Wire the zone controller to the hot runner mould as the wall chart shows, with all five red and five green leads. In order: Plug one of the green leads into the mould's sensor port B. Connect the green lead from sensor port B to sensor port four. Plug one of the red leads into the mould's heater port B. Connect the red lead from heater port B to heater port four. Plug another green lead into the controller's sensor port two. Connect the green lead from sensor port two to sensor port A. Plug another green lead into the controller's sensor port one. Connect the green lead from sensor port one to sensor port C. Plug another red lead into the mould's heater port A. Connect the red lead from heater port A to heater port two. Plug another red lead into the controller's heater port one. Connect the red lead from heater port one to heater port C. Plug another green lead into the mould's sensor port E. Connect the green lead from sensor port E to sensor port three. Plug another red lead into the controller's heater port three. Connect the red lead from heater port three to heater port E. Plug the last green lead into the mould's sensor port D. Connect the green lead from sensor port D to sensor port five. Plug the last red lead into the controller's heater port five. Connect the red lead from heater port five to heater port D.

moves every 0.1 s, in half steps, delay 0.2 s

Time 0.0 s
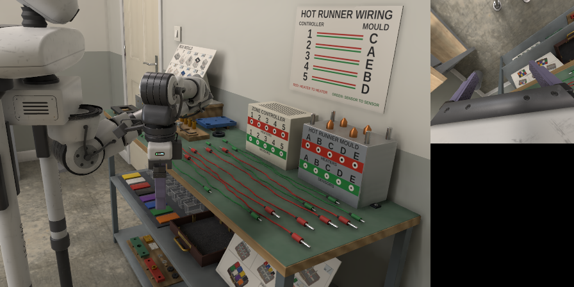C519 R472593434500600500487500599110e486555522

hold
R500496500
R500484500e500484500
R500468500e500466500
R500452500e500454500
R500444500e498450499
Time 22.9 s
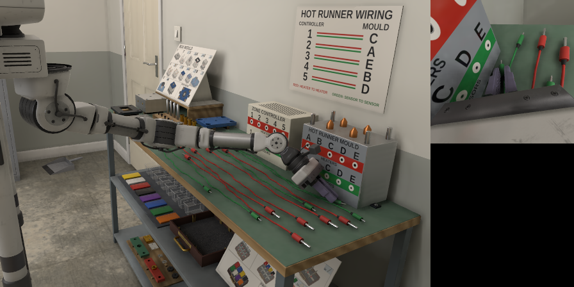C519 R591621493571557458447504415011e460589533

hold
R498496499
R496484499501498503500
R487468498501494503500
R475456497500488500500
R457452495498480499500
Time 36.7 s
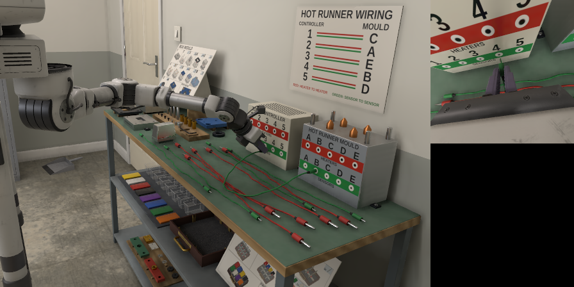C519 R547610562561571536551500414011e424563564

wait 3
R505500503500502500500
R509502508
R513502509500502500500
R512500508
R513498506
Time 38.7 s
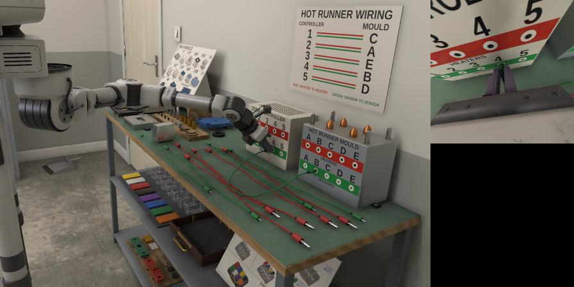C519 R553611565561571535550500413011e428563562

hold
hold
R495498497499500502510
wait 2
R496498499500500500500
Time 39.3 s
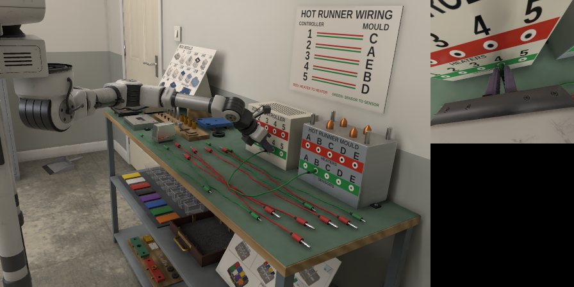C519 R552611565561571535550500413018e428563562

R500500500
hold
hold
hold
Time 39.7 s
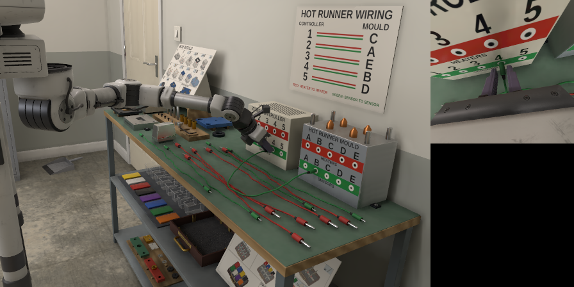C519 R552610565561571535550500413021e427563562

R495488497e496486502
R490476490500504500500
R480462476500510500500
R474456460500518500500
R478460441500528500500
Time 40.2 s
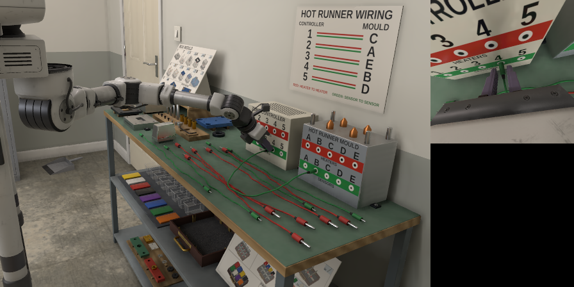C519 R550607564562571534548500412021e425560563

R486470429500536500500
R497480423500540500500
R505486423499540502500
R513492421499540502500
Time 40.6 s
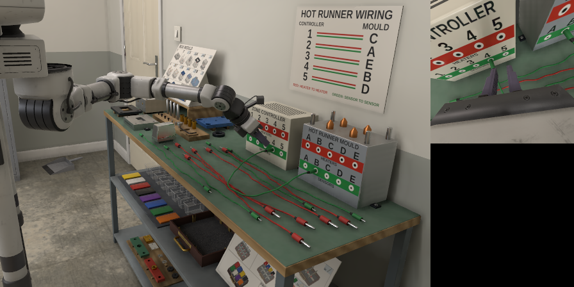C519 R546600551568571521529501404021e419556565

R520494422498540499500
R525498422498540499500
R526498423499540502500
R530500421499540502500
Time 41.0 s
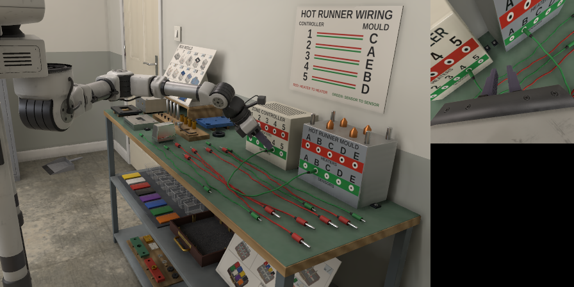C519 R549598535571570501501500400021e422556564

R534500423500540500500
R535502425500540500500
R537502426500540500500
R538504424498540499500
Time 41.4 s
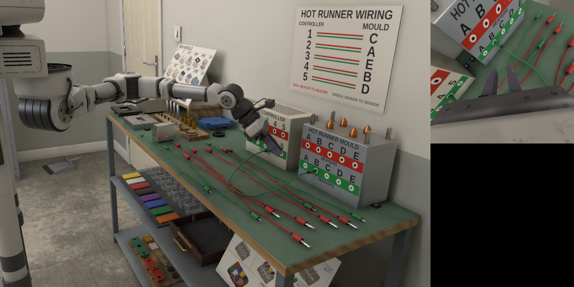C519 R555598519568571481472500404021e432558561

R541504424498540499500
R542506425500540500500
R545508424500540500500
R548512424500538500500
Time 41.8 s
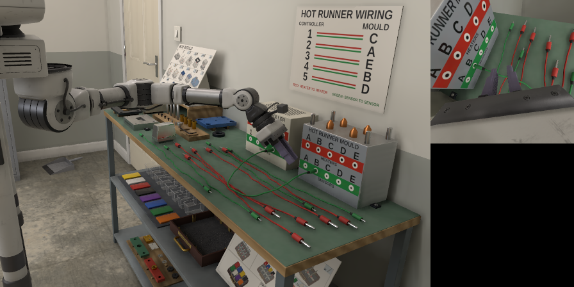C519 R563598503560571462446500416021e445563554

R549516422500538500500
R552524422500538500500
R552534424500534500500
R548540434500528500500
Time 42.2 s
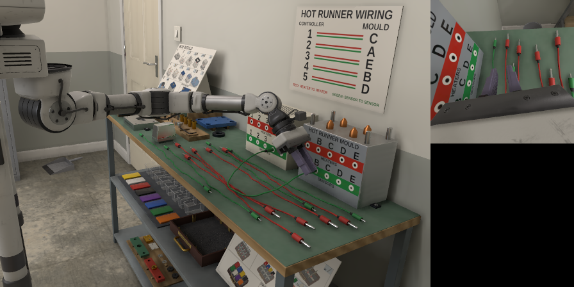C519 R573601487547571447425500434021e461568540

R539540447501520498500
R528534466501512498500
R518526481
R508514491
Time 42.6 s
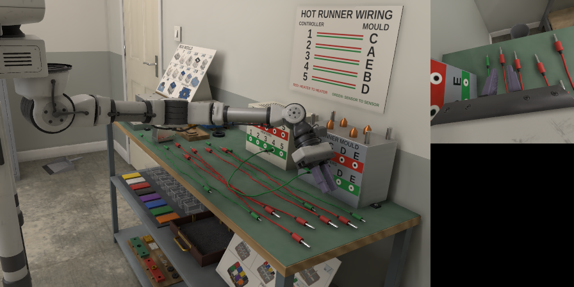C519 R583609474536571439414500449021e473571524

R502506497500500500500
hold
hold
hold
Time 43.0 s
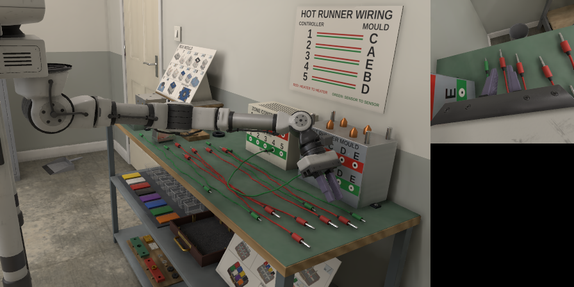C519 R584612472535570438413500450021e474572522

R503506495
R509514487
R513524477
R517532473
R517534473
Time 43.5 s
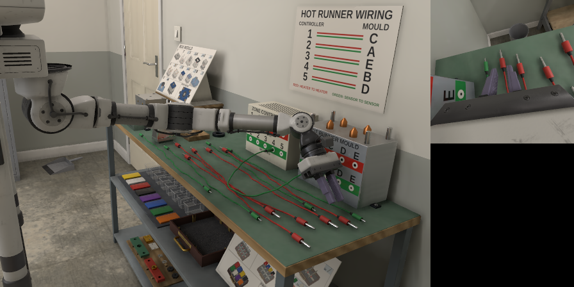C519 R585614471535570438413500450021e475573519

R513532477
R507524486
R505518493
R502512497
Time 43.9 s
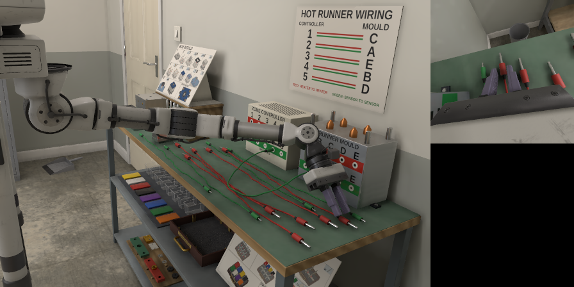C519 R588620466535570438413500450021e478575513

R501508498
hold
hold
R500500500502500501479
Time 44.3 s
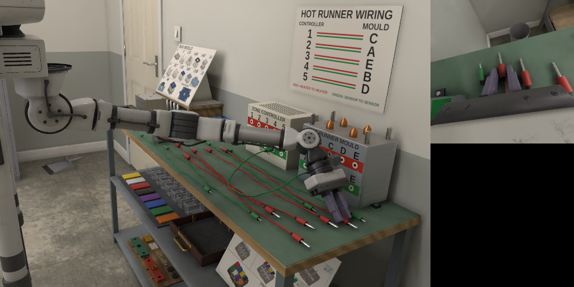C519 R589623465535570438413500450021e478576512

hold
hold
hold
hold
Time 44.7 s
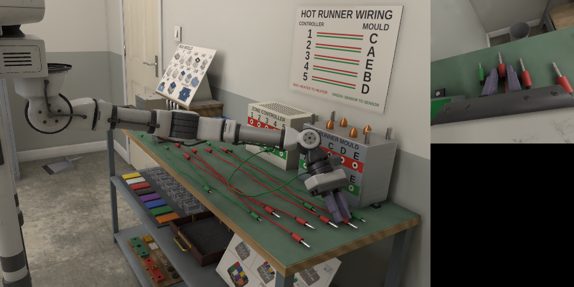C519 R589623465535571439413500450014e478575511

hold
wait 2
R498490499
R496478499498498499500
R490458500501494498500
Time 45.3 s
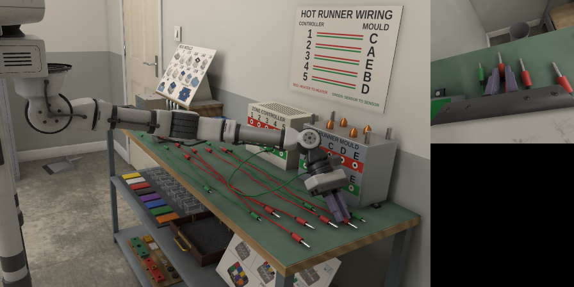C519 R589622465535571439413500450013e478575512

R482444502500488500500
R466428503500480500500
R451424505500472500500
R439426507500466500500
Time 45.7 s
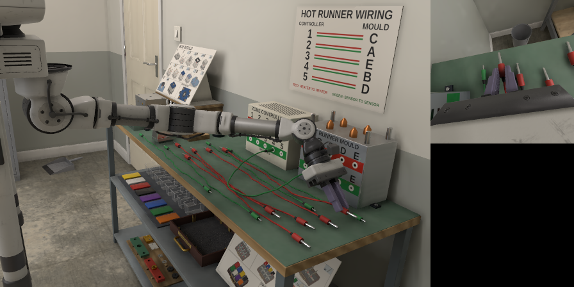C519 R585611465540571442418500443013e473571523

R434436508498462499500
R433450509498460499500
R433460512499460502500
R436470514499460502500
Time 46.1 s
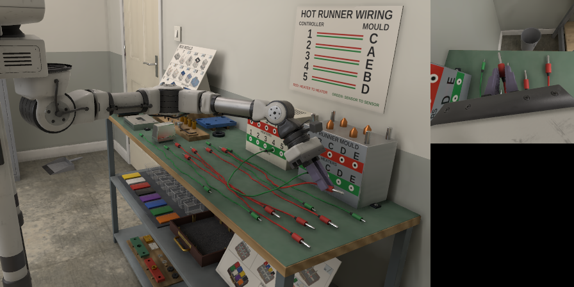C519 R571598467555570455436501423013e462558540

R443476519499460502500
R451482525500460500500
R457486531500458500500
R466490535500458500500
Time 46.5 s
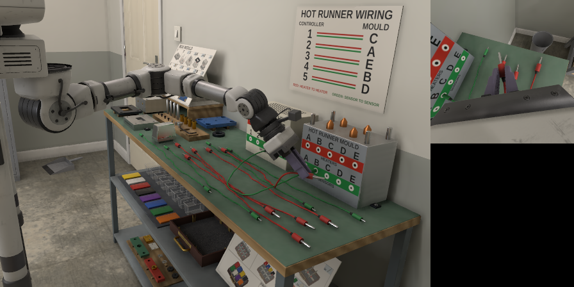C519 R559593471565571472460501408013e453546547

R474492541499458502500
R484496547499460502500
R495498553500460500500
R503500558500458500500
